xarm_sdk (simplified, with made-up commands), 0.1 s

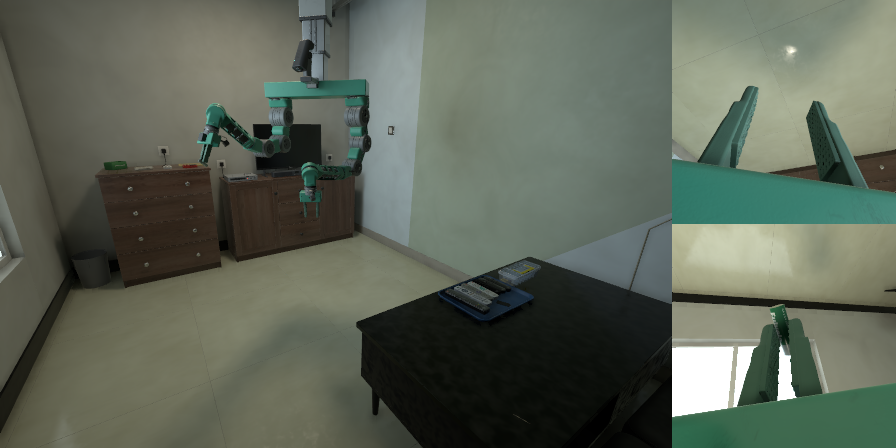R 609 -395 1121, 38 -17 -91, 41 91 0, 12. L 363 49 818, -8 -1 -100, 15 -99 0, 52. Base. Camera 1882 500 1279, -93 -19 -31, -20 98 0
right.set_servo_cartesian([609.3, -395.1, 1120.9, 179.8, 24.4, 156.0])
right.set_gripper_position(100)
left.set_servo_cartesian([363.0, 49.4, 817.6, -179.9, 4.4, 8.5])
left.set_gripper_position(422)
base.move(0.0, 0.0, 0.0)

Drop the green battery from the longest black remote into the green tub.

right.set_servo_cartesian([609.6, -394.4, 1120.9, 179.9, 24.4, 156.0])
right.set_gripper_position(58)
left.set_servo_cartesian([363.4, 50.3, 817.8, -179.9, 4.4, 8.5])
base.move(-23.9, -35.5, -1.9)
